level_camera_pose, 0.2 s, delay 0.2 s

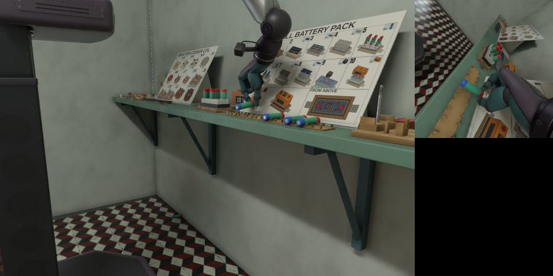R 139 62 886, 18 97 16, -51 -4 86, 4, tips 15 33 124, 16 60 125, 7 44 64, -10 41 57, -22 41 51. Base. Camera 907, 0 19 98, 100 0 0
R535516472518597516449496586004t500500500i500500500m500500500r500500500l500500500 B500500500

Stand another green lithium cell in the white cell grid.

R526506481549575544441492580000t502516495i501484495m500501499r500501499
